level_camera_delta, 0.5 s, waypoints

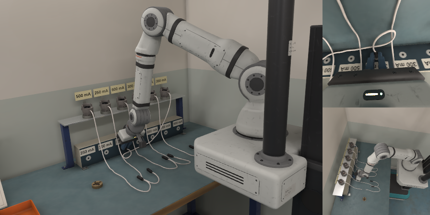R -191 500 1201, -39 77 50, -78 0 -62, 10. Camera 545, -1 26 96, 100 6 0

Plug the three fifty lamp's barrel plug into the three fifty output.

R501499500500500500516
